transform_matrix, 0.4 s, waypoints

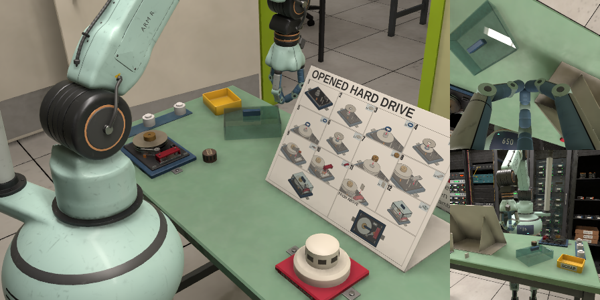R 536 -101 142, 0 7 -100, -47 -88 -6, 2, tips 0 -10 143, 8 4 142, -7 4 142. Base. Camera -576 -669 748, 71 48 -51, 53 -85 -6
matrix: 0.883 -0.469 0.002 0.536 -0.468 -0.881 0.068 -0.101 -0.030 -0.062 -0.998 0.142; gripper: 0.002; thumb: 0.000 -0.010 0.143; index: 0.008 0.004 0.142; middle: -0.007 0.004 0.142
base: 0.000 0.000 0.000

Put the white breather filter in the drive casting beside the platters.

matrix: 0.857 -0.515 0.007 0.580 -0.515 -0.856 0.040 -0.185 -0.015 -0.037 -0.999 0.114; gripper: 0.019; thumb: 0.000 -0.017 0.146; index: 0.015 0.009 0.146; middle: -0.016 0.009 0.147
